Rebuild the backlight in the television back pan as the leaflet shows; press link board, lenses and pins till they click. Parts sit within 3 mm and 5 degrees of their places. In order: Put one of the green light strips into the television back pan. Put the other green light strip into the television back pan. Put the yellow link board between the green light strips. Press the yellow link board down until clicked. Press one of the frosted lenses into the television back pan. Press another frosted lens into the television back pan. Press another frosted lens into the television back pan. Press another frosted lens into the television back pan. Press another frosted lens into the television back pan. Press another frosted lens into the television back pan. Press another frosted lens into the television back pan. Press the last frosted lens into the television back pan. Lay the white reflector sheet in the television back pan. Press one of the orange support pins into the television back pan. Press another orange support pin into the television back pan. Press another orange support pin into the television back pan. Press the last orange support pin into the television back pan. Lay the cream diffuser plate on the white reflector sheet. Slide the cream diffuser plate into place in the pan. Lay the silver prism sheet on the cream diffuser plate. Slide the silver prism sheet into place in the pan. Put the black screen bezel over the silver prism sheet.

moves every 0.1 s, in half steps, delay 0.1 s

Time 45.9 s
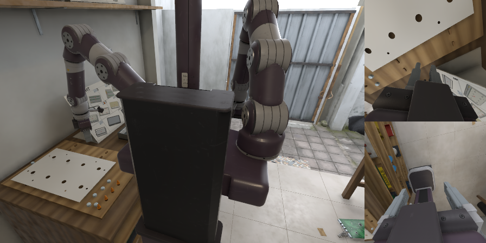C530 R557621442500600501595500468094e557499415 L376635449492599508447489584025e408516430

L400500461500536517500
L402500462498534518500
L407500464496534518500
L410500466495534517500
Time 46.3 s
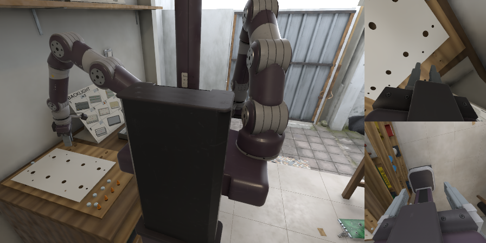C530 R557621442500600501595500468094e557499415 L355636442484598510471485594025e401521422

L412502467495534517500
L415502468494534519500
L417504469492534520500
L419504469492532520500
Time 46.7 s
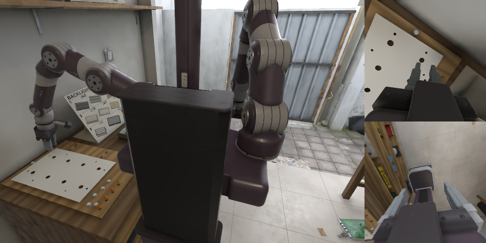C530 R557621442500600501595500468094e557499415 L335636434475596512500488599025e395528417

L420504471492532520500
L424506471490532520500
L435516476491528518500
L446528478493522515500
